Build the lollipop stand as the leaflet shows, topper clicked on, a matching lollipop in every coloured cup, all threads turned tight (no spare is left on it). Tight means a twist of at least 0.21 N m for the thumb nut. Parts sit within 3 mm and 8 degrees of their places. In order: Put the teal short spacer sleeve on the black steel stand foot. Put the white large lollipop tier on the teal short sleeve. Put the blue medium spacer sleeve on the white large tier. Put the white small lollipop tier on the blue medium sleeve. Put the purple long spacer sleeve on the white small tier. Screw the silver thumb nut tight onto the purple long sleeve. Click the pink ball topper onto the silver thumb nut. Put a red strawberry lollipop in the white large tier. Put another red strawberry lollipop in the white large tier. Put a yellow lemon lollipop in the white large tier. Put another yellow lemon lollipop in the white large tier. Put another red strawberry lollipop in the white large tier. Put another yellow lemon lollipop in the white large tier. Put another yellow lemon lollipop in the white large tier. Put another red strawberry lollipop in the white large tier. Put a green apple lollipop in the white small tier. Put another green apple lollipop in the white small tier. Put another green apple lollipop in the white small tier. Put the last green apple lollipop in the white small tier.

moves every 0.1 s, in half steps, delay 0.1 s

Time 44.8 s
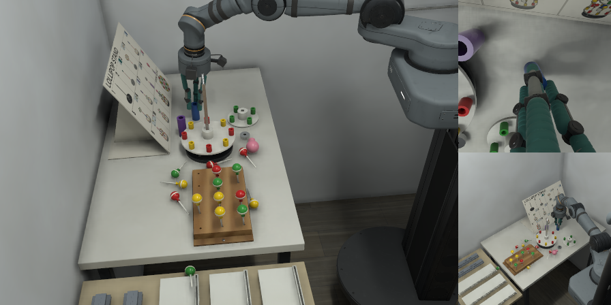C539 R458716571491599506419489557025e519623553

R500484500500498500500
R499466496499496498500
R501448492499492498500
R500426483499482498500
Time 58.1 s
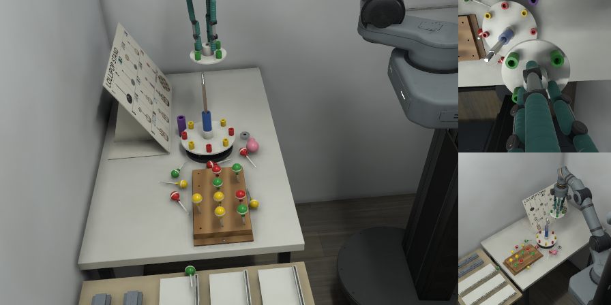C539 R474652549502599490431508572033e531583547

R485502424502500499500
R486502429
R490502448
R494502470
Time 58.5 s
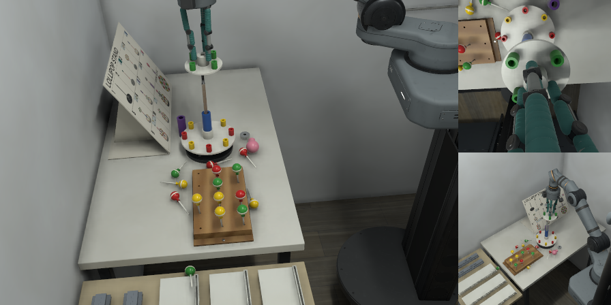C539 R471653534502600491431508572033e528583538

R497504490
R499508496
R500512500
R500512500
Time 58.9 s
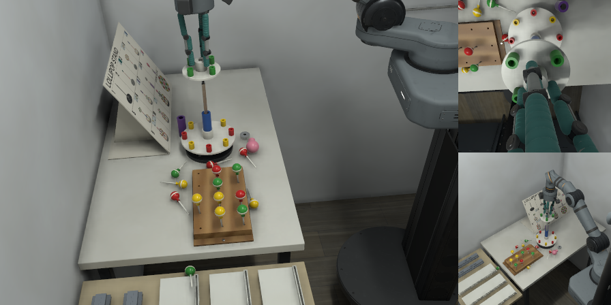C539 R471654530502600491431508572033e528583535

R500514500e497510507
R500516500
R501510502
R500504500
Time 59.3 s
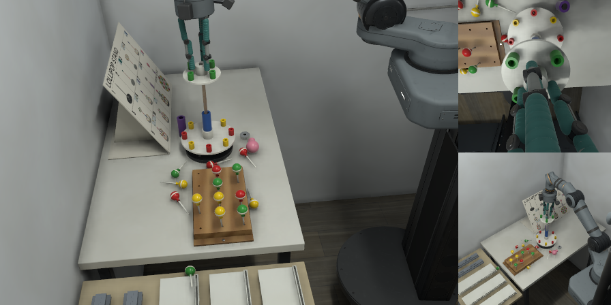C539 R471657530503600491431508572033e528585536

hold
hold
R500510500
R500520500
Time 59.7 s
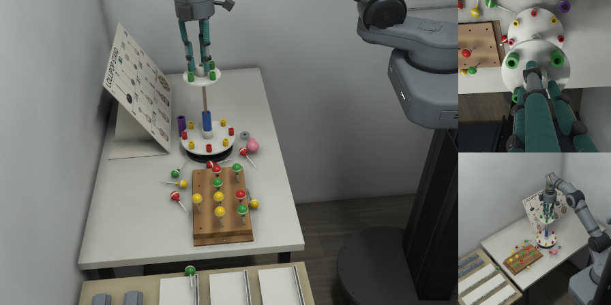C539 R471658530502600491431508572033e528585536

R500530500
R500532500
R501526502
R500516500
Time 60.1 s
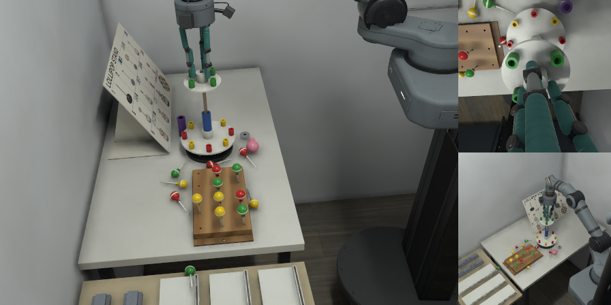C539 R471663530502600491431508572033e528586537

hold
hold
hold
R499516498
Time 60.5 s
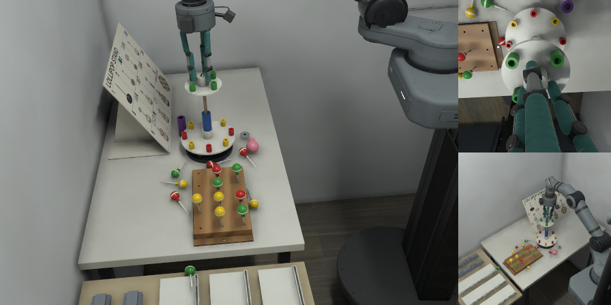C539 R471665530503600491431509572033e528587537

R499538498
R497568500
R497586500
R497584500
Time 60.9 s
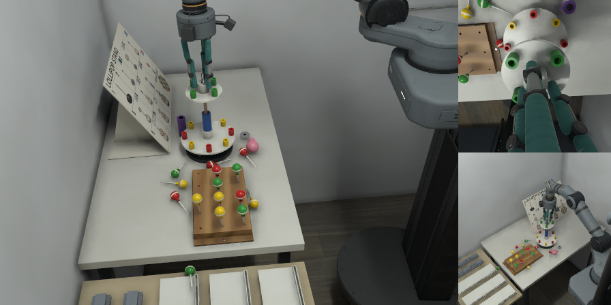C539 R471673530503600491432508572033e527589538

R497568500
R499542498
R498520501
R498506501
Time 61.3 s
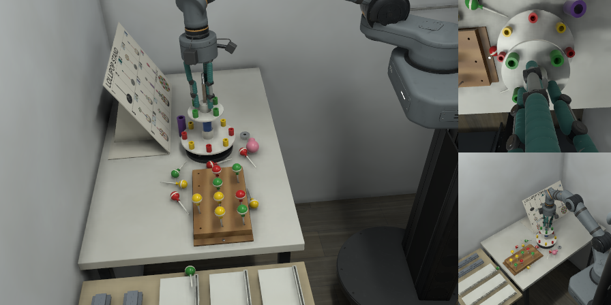C539 R471688530502600491432508572033e525596538

R500504500500498500500
hold
hold
R498502501500500500510
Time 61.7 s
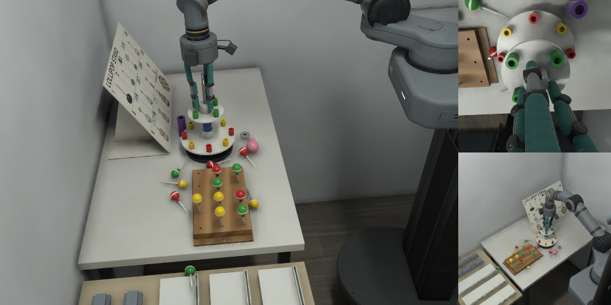C539 R471688530502600491431508572033e525596539

R498500501500500500509
R500500500
hold
hold
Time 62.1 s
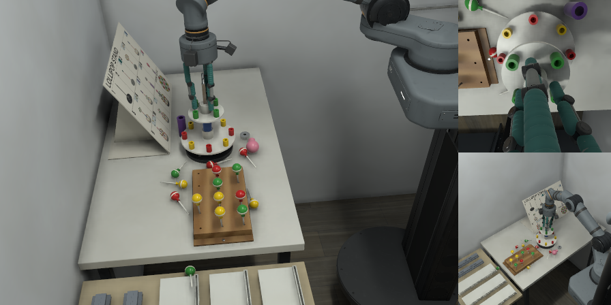C539 R471689530502600491431508572042e525596539

hold
hold
R500490500
R500480503
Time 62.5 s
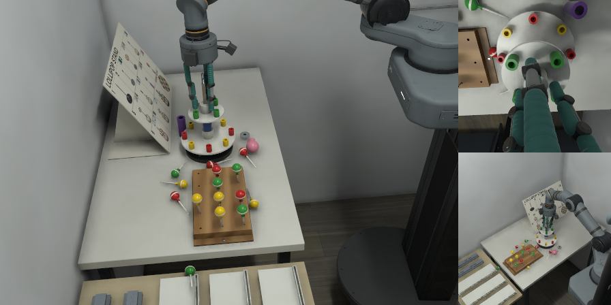C539 R471688530502600491431508572042e525596539

R503470515500504500500
R506468530501508502503
R511482556501516504500
R510502576501524509500
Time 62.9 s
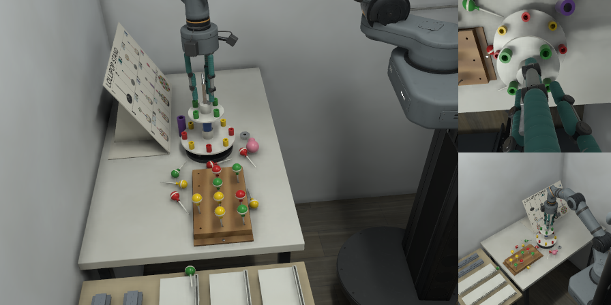C539 R471682535500600491434507575043e527592540

R499520584501530512500e527504555
R483530576501532512500
R463540556498532511500
R447544535498530511500
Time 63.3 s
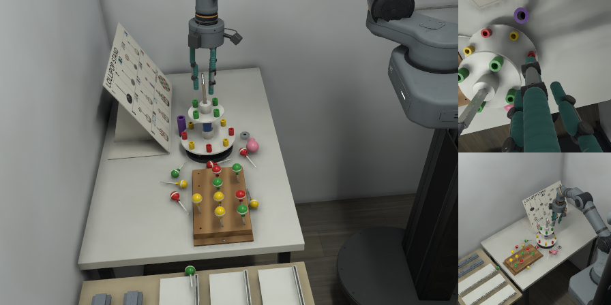C539 R469688553490599493455502589045e531594552

R439546511498526511500
R438544492500522510500
R445538478500518510500
R455530471500514507500
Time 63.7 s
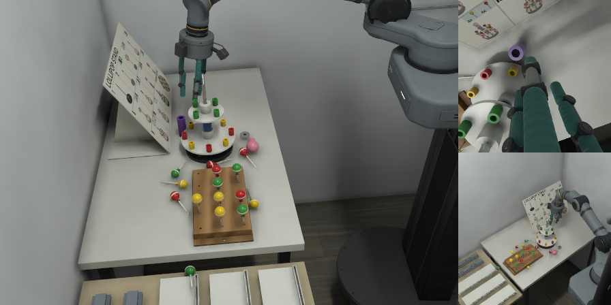C539 R458697553484598494469501595045e526603552

R470518475499508506500
R482510481
hold
R497502495501500502500
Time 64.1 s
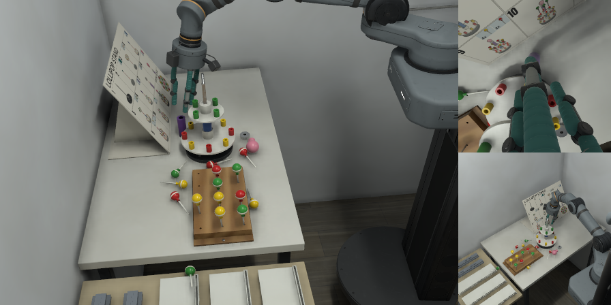C539 R452700549481598494474501597045e522608548

R499500498
hold
R500500500
R500508500
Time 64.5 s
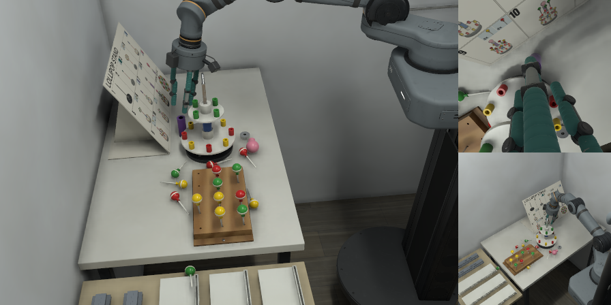C539 R452700548480598495474500597045e522608547

R497520500
R492536499
R489548498
R490548497
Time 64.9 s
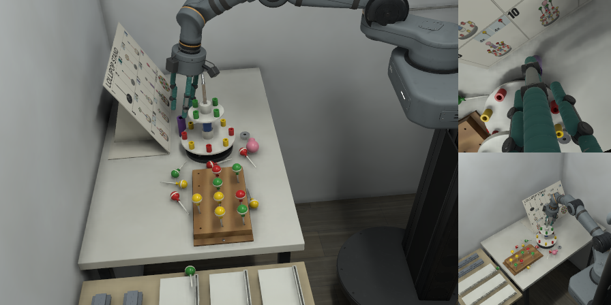C539 R451706548480598494474500597045e521611547

R492542499
R494526499
R497514500
R497506500
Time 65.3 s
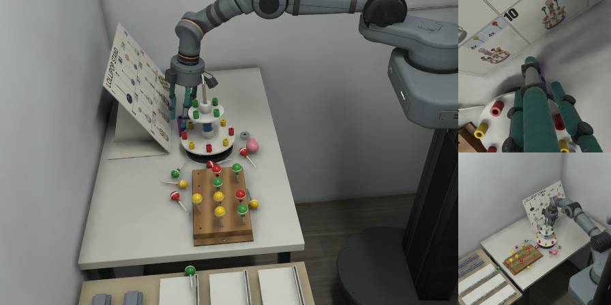C539 R449714548480598495474500597045e518619546

hold
hold
R501500502500500500472
hold
hold
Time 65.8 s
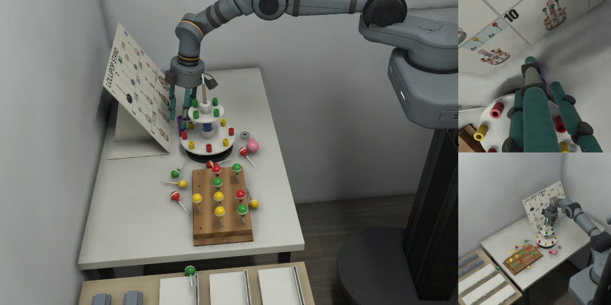C539 R449714548480598495474500597045e518620546

hold
hold
hold
hold
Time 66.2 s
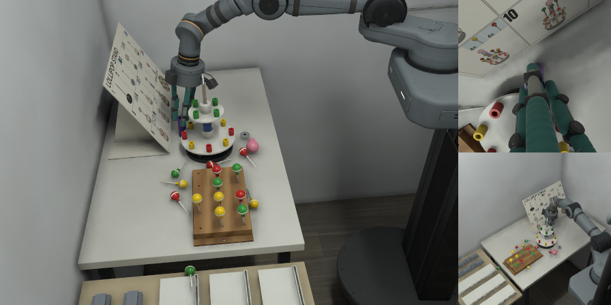C539 R449714548480598495474500597026e518619546

hold
hold
hold
R499492498
R499484498
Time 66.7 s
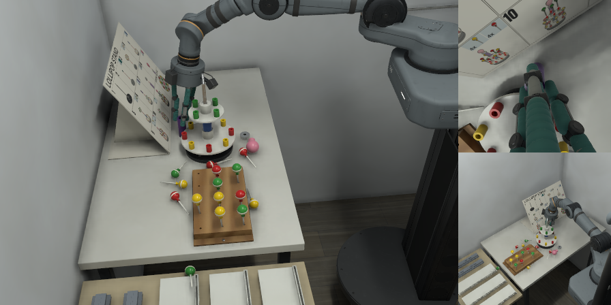C539 R449714548480598495474500597026e518619546

R499466498500496500500
R500448497500492500500
R505424494502484499500
R507408490500476497500
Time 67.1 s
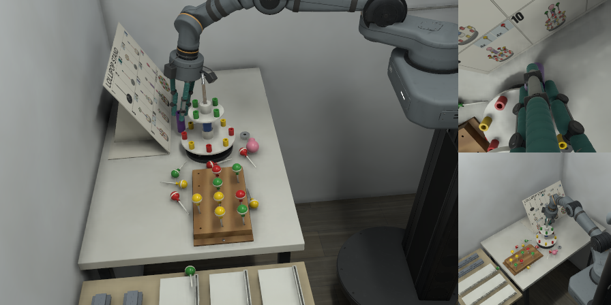C539 R449707548480598494471500596026e519614546

R511398487500470497500e512448499
R514396485500468497500e513450498
R520398486500468497500
R524398485499468496500
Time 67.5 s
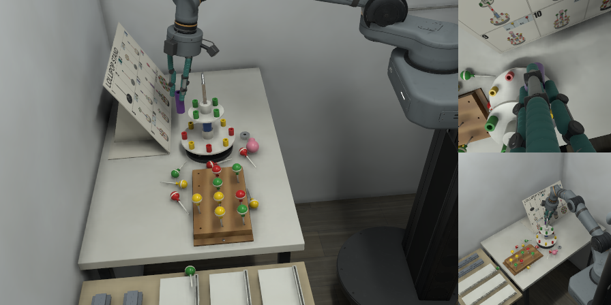C539 R451686545482598491452499588026e522602546

R526398484499468496500
R526400484500466497500
R527408483500464497500
R531414478499464498500
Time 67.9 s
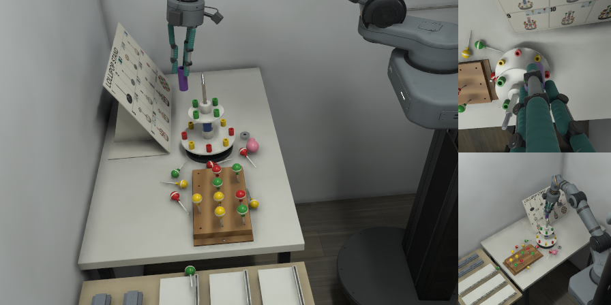C539 R456664542485598487433500574026e526591545

R534428471499466498500
R535440470499466498500
R531458471499470498500
R526472474497476500500
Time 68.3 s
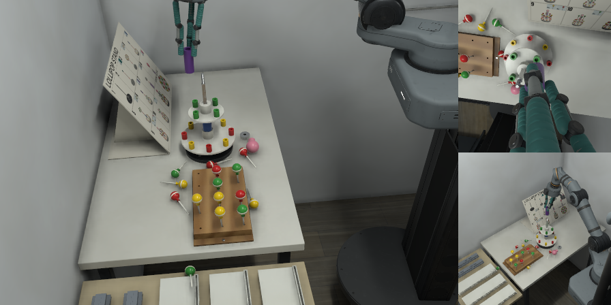C539 R463648537489598483416500555026e529583542

R519486479497484500500
R514492488500490500500
hold
hold
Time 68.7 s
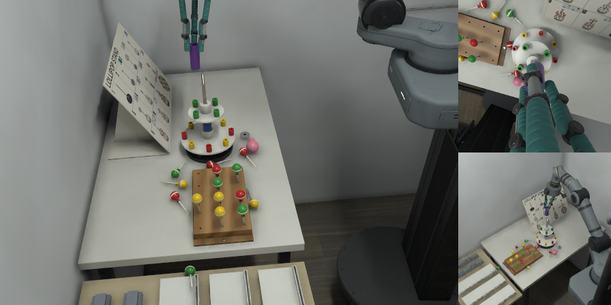C539 R467644533491598481410500543026e532580541

hold
R507502495499500498500
R514502492500500497500
R517504490502500496500
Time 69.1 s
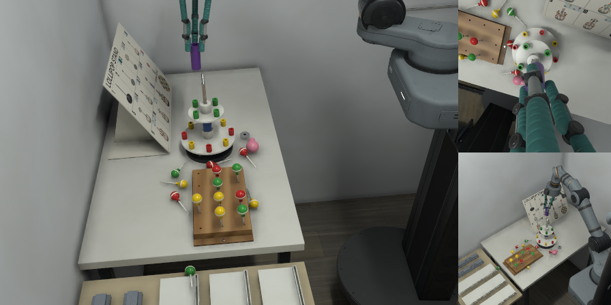C539 R468644532492598481410500543026e532579541

R516506491501500494500
R509508496
R503510498
R500512500
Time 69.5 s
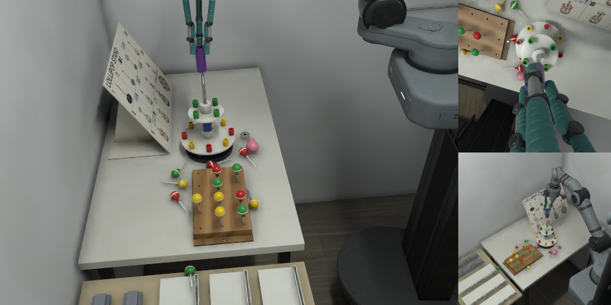C539 R471646530494598482410503543026e533578540

R500514500
R500516500
R502516499
R500510500
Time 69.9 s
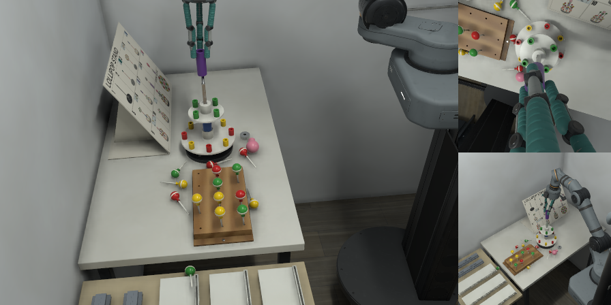C539 R471649530495598482410503543026e534578540

hold
hold
R500516500
R500536500e501512509
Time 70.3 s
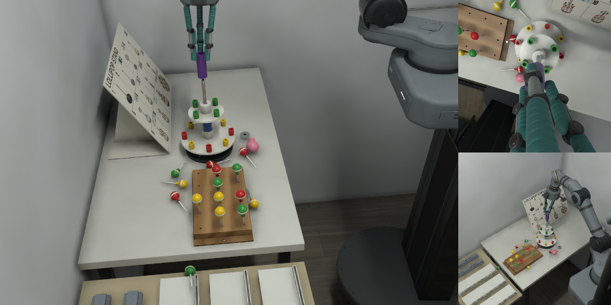C539 R471650530494598482410503543026e534579541

R500566500
R501584502
R500582497
R500566500
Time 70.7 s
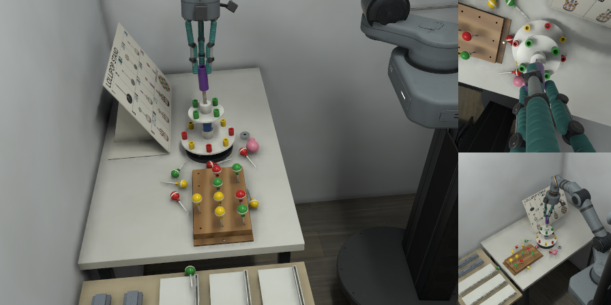C539 R471663531495598482410503543026e533582542

R500540500
R502520499
R500506500
hold
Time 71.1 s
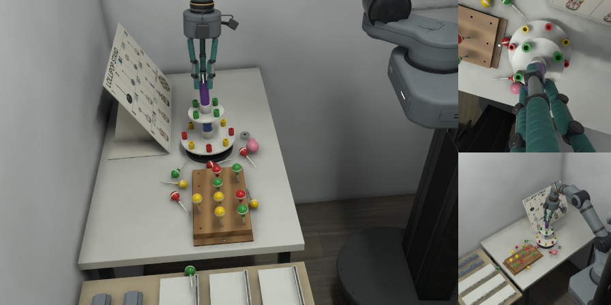C539 R471672531494598482410503543026e532585543

hold
R500502500500500500514
R500500500
hold
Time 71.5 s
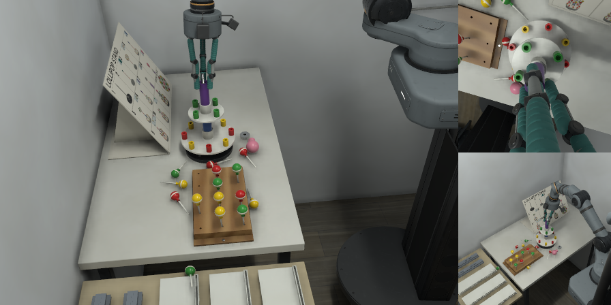C539 R471672531494598482410503543028e532585543

hold
hold
hold
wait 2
R501490502
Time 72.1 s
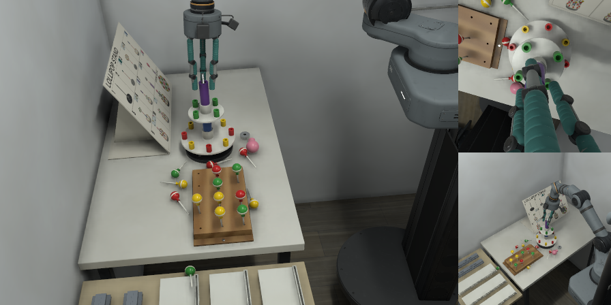C539 R471672531494598482410503543040e532585543

R501480504
R500474520503496500500
R501478536503492500509
R506502560504486499500
